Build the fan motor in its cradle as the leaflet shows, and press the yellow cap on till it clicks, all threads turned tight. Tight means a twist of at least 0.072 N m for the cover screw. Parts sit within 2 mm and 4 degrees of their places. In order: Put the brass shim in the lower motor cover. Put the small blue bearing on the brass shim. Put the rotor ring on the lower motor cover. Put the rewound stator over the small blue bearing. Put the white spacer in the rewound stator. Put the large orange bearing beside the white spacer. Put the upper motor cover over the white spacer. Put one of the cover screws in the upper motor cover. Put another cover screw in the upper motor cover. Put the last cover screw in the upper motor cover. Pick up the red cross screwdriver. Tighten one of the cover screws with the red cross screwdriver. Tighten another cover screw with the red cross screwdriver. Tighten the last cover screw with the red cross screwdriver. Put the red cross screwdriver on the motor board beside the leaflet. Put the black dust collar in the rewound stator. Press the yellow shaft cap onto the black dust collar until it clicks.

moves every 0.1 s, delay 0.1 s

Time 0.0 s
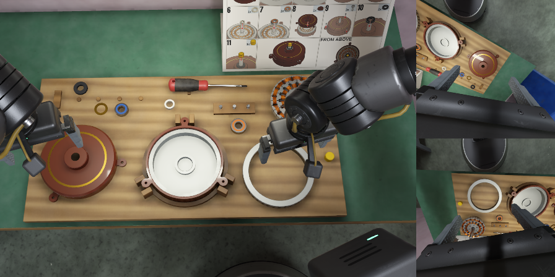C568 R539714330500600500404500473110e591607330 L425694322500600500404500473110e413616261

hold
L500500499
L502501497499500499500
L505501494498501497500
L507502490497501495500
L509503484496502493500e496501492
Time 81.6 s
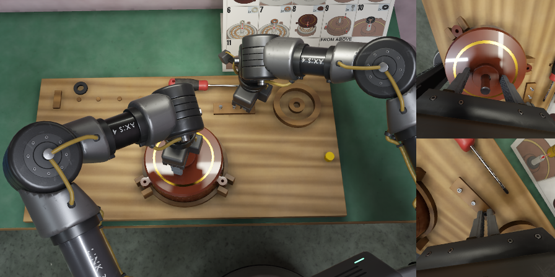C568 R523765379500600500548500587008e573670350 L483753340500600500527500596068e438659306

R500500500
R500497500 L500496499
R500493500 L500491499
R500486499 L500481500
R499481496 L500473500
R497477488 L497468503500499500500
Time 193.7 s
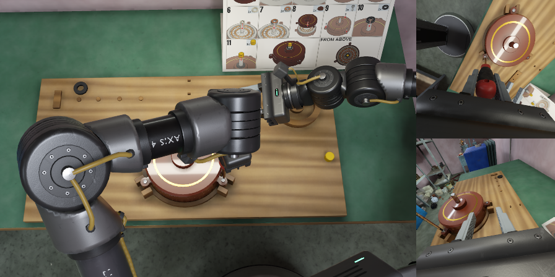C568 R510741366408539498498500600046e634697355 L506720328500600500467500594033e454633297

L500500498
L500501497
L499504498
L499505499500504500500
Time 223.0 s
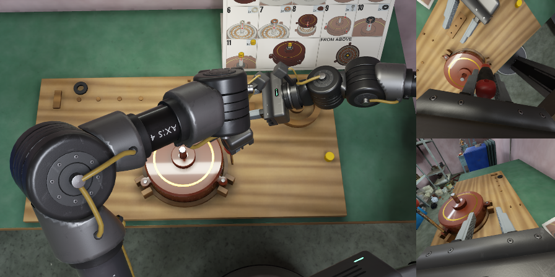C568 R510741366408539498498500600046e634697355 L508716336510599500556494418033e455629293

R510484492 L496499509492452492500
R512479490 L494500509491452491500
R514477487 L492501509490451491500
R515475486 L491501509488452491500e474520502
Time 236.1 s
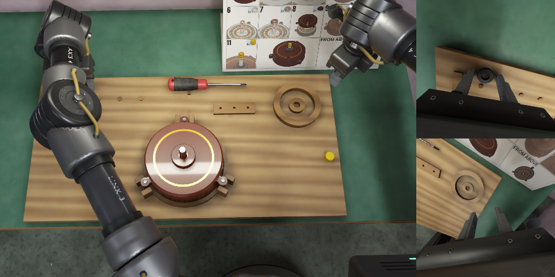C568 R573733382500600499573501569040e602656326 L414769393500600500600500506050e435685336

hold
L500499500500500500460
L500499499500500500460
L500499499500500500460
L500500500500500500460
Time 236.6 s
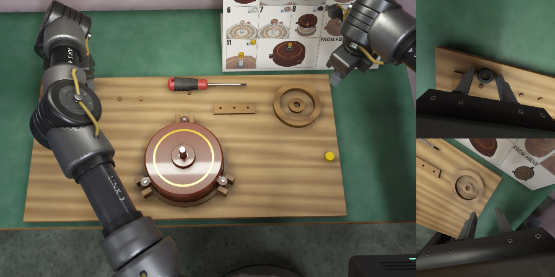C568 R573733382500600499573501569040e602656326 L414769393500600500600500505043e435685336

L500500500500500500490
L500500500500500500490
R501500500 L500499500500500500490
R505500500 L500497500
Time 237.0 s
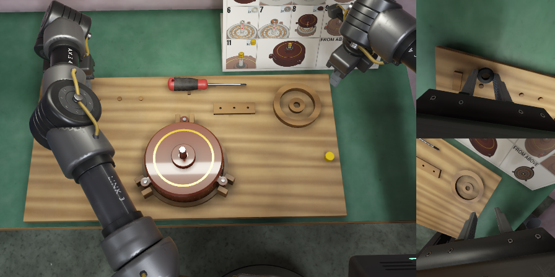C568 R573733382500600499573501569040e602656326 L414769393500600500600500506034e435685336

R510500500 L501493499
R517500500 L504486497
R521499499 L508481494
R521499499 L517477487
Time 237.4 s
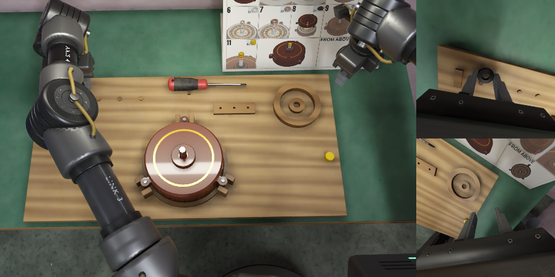C568 R577733382500600499573500569040e606655326 L415765393500600500600500505034e434683335

R515499499 L527476480
R508500499 L535477472
L540479467
L544480466e482481477
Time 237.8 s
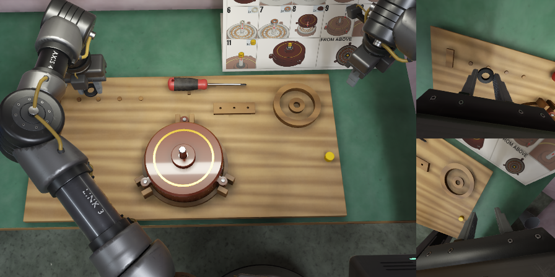C568 R583733381500600499573501569040e611654326 L426756384499600500600501505034e425674326

L546480465e489478481
L546480465e494478485
L546480464e497480488
L545481464e501481492
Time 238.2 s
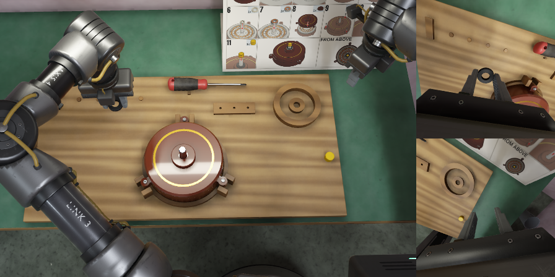C568 R583733381500600499573501569040e611654326 L444748370499600501600501505034e419667317

L546481464e505477493
L546480465e509477496
L546481465e511479499
L546484465e512483502
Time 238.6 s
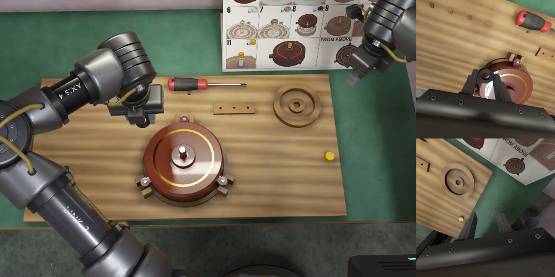C568 R583733381500600499573501569040e611654326 L463740356500600501600500505034e420658314

L544488465e515484505
L538495470
L531500476
L520503485
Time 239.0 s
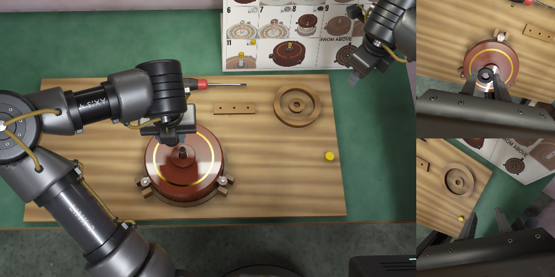C568 R583733381500600499573501569040e611654326 L479736344499600501600500505034e426651316

L511504492
hold
hold
L500500499
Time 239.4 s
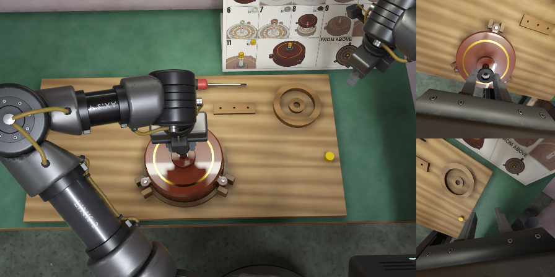C568 R583733382500600499573501569040e611654326 L483737341500600500600500505034e428651318

hold
hold
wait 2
L501501500
L501503500
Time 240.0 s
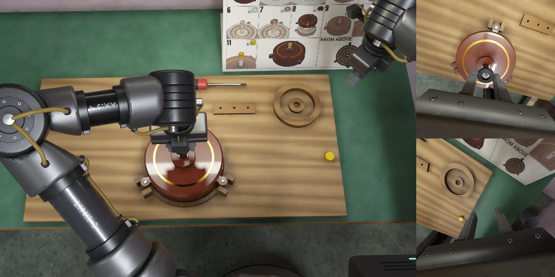C568 R583733382500600499573501569040e611654326 L483737340500600499600500506034e428651318

L501507500
L500511500
L500517500
L500520500
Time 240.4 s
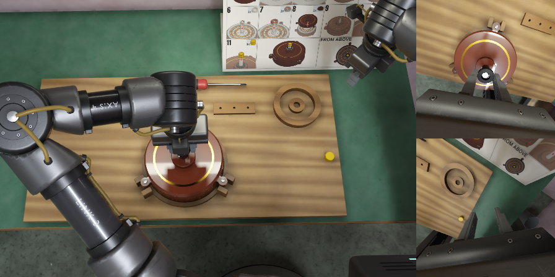C568 R583733381500600499573501569040e611654326 L483741340500600499600500505034e429652319

L500520500
L500516500
L500511500
L500506500
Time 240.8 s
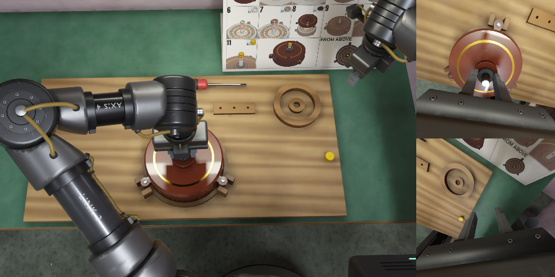C568 R583733382500600499573501569040e611654326 L483748340500600499600500506034e429657322

L500503500
hold
hold
L500502500500500500512
hold
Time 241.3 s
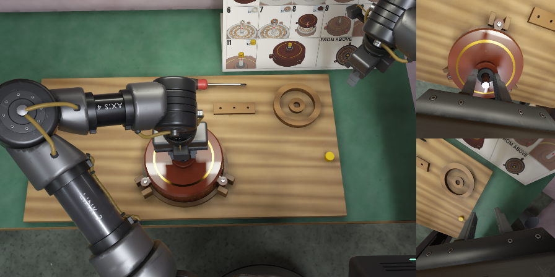C568 R583733381500600500573501569040e611654326 L483749340500600499600500506034e429658323

hold
hold
L501499500e502495499
L501496500
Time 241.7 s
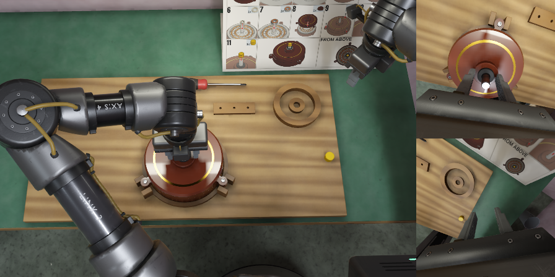C568 R583733381500600499573501569040e611654326 L483749340500600500600500506046e429658323

L501489500
L500482500
L502477500500499500500
L507475500500497500500
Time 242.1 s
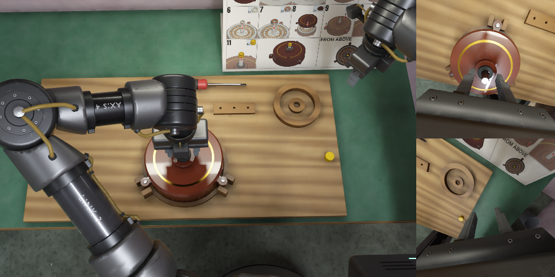C568 R583733382500600499573501569040e611654326 L483744340500600500600500506046e429655321

L517478501500493500490
L530484502500488500500
L544493502500482500500
L554501502500478500500e550489525
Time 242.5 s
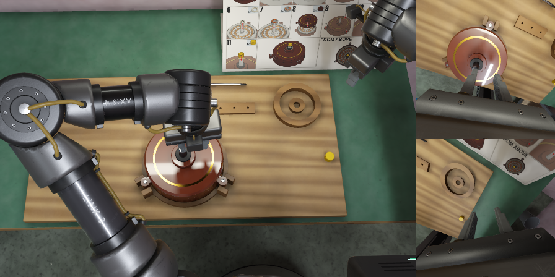C568 R582733381500600499573500569040e611654326 L492736341500600500598500518036e434649322

L559507503500476500500e556493527
L560510503500475500500e558499526
L560512503500474500500e558504524
L560512503500474499500e559508521
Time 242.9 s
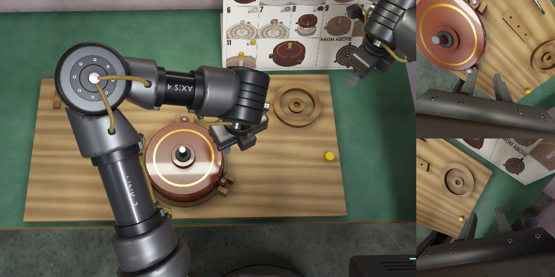C568 R583733382500600499573501569040e611654326 L515739342499600500587501550036e456646332

L560513503500474499500e558510517
L560513503500475499500e558512513
L560513503500475500500
L561512503500474500500
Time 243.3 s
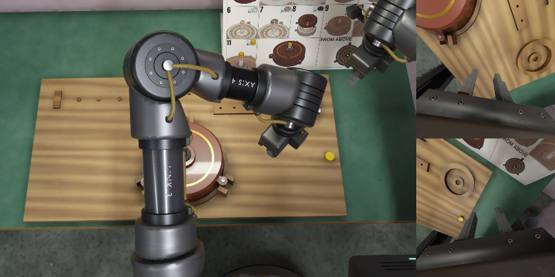C568 R583733382500600499573501569040e611654326 L540745343500600499564501577036e480650339

L559513503501475499500
L556514503501476499500
L548515503501479499500
L537515502500484500500e537515497
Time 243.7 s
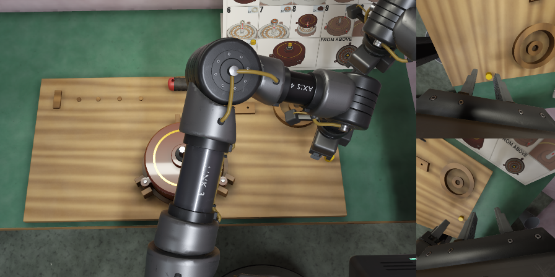C568 R583733382500600499573501569040e611654326 L563750344500600499534501594036e503657341

L523514502500490500500e524510497
L511511502e512508499
L503507501
hold
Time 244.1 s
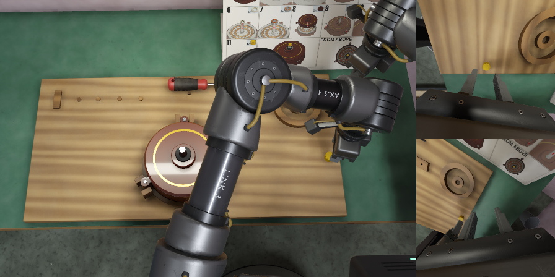C568 R583733381500600499573501569040e611654326 L572755345500600499522501598036e514662340

hold
hold
hold
L500500500
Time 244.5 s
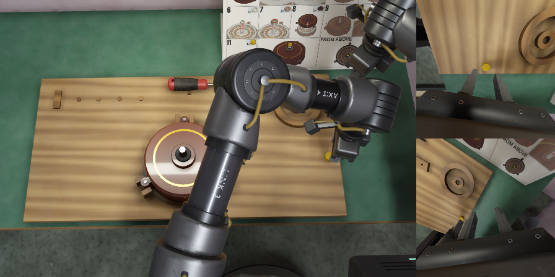C568 R583733381500600499573501569040e611654326 L572756345500600499522501598036e514663340

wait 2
L499505500
L499511500
L499518500500499500500
L499523500
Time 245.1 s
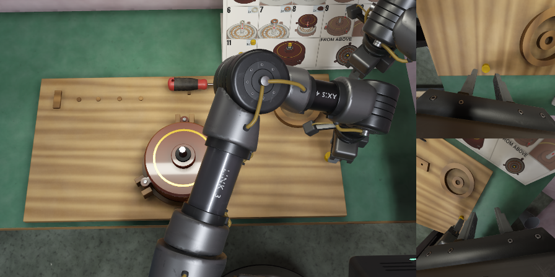C568 R583733381500600499573501569040e611654326 L571759345500600499522501598036e514664341

L499523500
L500519500
L500513500
L500507499
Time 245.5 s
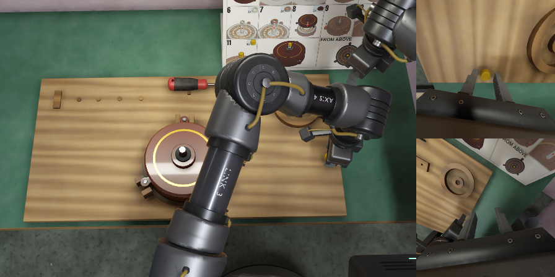C568 R583733382500600499573501569040e611654326 L571767345500600499521501598036e515671342

L500503500
hold
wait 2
L500499500500500500464
hold
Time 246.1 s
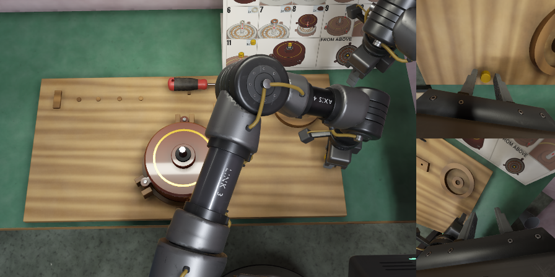C568 R583733382500600499573501569040e611654326 L571769345500600499521500598036e515672343

hold
hold
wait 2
L500499499
L500496499
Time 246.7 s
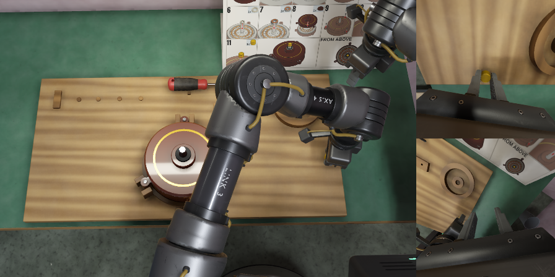C568 R583733382500600499573501569040e611654326 L571768345500600499521500598021e515672343

L498490500
L494483500
L484479499
L472478498e472479502
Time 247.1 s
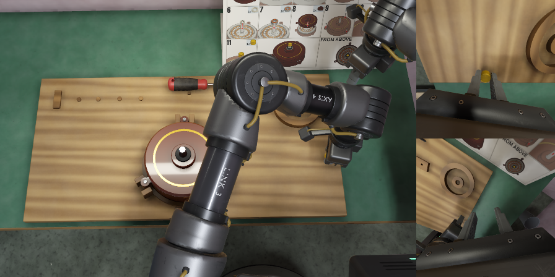C568 R583733382500600499573501569040e611654326 L570765345500600500521500598021e514670343

L459478498
L450479497
L445480496
L443480497
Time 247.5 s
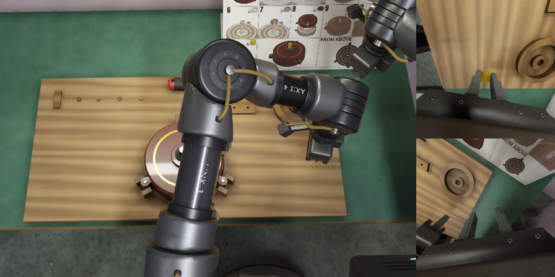C568 R583733381500600499573501569040e612654326 L555756344501600500521500598021e498662344

L442480497e442482493
L442480497e442482488
L442481496e443485485
L442481496e442488482
